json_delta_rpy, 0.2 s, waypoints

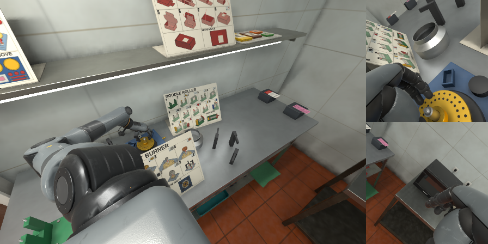R 511 -330 586, 0 0 -100, 100 0 0, 96, tips 17 -13 122, 29 106 123, 6 107 125, -18 107 121. L 231 669 100, -2 -4 -100, -99 17 1, 44, tips 17 -16 124, 26 -76 125, 6 -77 125, -13 -41 61. Base. Head 54 43. Camera 99 68 768, 43 60 -68, 81 -58 0

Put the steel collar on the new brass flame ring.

{"right": {"position": {"x": -0.3, "y": -0.3, "z": 0.2}, "thumb": {"thumb_x": 0.0, "thumb_y": 0.1, "thumb_z": 0.0}}, "left": {"position": {"x": -4.1, "y": -0.6, "z": 28.8}, "rotation": {"roll": 0.0, "pitch": 0.0, "yaw": -2.3}, "grip": 0.49, "thumb": {"thumb_x": 0.0, "thumb_y": 1.7, "thumb_z": 0.0}, "index": {"index_x": 0.4, "index_y": -2.0, "index_z": 0.0}, "middle": {"middle_x": 0.0, "middle_y": -1.8, "middle_z": -0.1}, "ring": {"ring_x": 0.0, "ring_y": 0.3, "ring_z": 4.9}}}
